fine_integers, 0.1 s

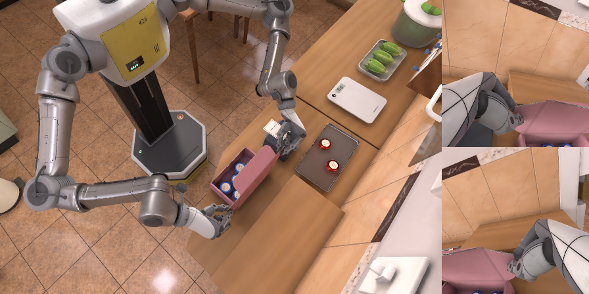R 731 -199 141, 13 75 -64, 98 -17 0, 0, tips 17 42 134, 18 54 135, 7 47 76, -11 44 68. L 732 79 140, 12 -76 -64, -99 -16 0, 0, tips 17 -42 133, 18 -54 135, 7 -47 75, -11 -43 67. Base. Camera 806 -311 896, -29 31 -90, 74 67 -1
73082,-19907,14124,-18701,-15685,-8731,0,1713,4180,13385,1823,5355,13509,686,4680,7629,-1059,4379,6818,73228,7915,13979,18604,-15721,8650,0,1727,-4242,13343,1839,-5424,13459,711,-4736,7533,-1067,-4341,6702,0,0,0

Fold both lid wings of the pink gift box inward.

72148,-19551,14129,-20064,-14432,-9360,0,2009,6793,12242,2348,2743,12140,686,4680,7329,-1060,4379,6585,72261,7648,13996,19973,-14542,9360,0,2002,-6734,12218,2312,-2919,12118,711,-4736,7233,-1067,-4341,6402,-9,-10,2
